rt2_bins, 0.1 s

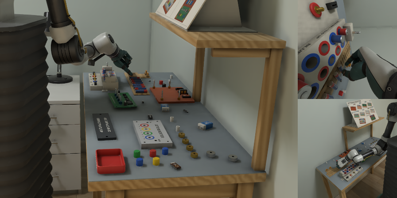R 484 -395 39, 17 -67 -72, 96 28 -4, 5, tips 15 32 124, 15 61 126, 6 44 74, -10 40 66, -21 39 60. Base. Camera -1236 -644 474, 95 9 -31, 10 -99 4

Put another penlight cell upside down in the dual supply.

0 129 128 122 128 128 128 241 128 128 128 128 128 128 128 128 128 128 128 128 128 128 128 128 128 128
